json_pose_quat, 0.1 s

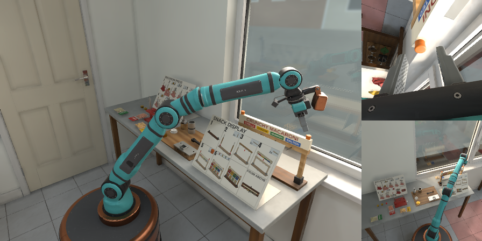R 884 -483 310, 32 -25 -91, 55 83 -4, 43. Base. Camera 98 -1203 779, 27 87 -42, 95 -31 -2
{"arm": {"position": [0.884, -0.483, 0.310], "rotation": [0.194, 0.279, 0.937, -0.077], "gripper": 0.043}, "base": [0.000, 0.000, 0.000]}

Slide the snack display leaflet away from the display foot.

{"arm": {"position": [0.845, -0.437, 0.339], "rotation": [0.169, 0.341, 0.915, -0.135]}}
